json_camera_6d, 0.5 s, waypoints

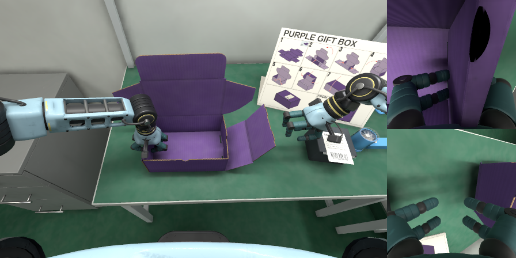R 306 15 607, -47 49 74, -88 -25 -40, 38, tips 19 -27 112, 19 27 111, -19 27 111, -19 -26 111. L -154 70 691, -8 54 84, -100 -2 -8, 4, tips 19 11 108, 19 -8 107, -19 -9 107, -19 11 107. Base. Head 0 57. Camera 641, 0 -54 -84
{"right": {"position": [0.306, 0.015, 0.607], "rotation": [0.011, 0.837, -0.548, -0.882, -0.250, -0.399], "gripper": 0.038, "thumb": [0.019, -0.027, 0.112], "index": [0.019, 0.027, 0.111], "middle": [-0.019, 0.027, 0.111], "ring": [-0.019, -0.026, 0.111]}, "left": {"position": [-0.154, 0.070, 0.691], "rotation": [0.026, 0.842, -0.539, -0.996, -0.022, -0.082], "gripper": 0.004, "thumb": [0.019, 0.011, 0.108], "index": [0.019, -0.008, 0.107], "middle": [-0.019, -0.009, 0.107], "ring": [-0.019, 0.011, 0.107]}, "base": [0.000, 0.000, 0.000], "head": [0.002, 0.996]}

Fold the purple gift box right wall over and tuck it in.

{"right": {"position": [0.277, 0.059, 0.675], "rotation": [0.001, 0.839, -0.544, -0.883, -0.255, -0.395], "gripper": 0.038, "thumb": [0.019, -0.027, 0.111], "index": [0.019, 0.027, 0.112], "middle": [-0.019, 0.027, 0.111], "ring": [-0.019, -0.028, 0.111]}, "left": {"position": [-0.154, 0.073, 0.695], "rotation": [0.025, 0.841, -0.540, -0.997, -0.019, -0.076], "gripper": 0.000, "thumb": [0.019, 0.005, 0.105], "index": [0.019, 0.001, 0.100], "middle": [-0.019, 0.001, 0.101], "ring": [-0.019, -0.001, 0.097]}, "base": [0.000, 0.000, 0.000], "head": [0.002, 0.996]}
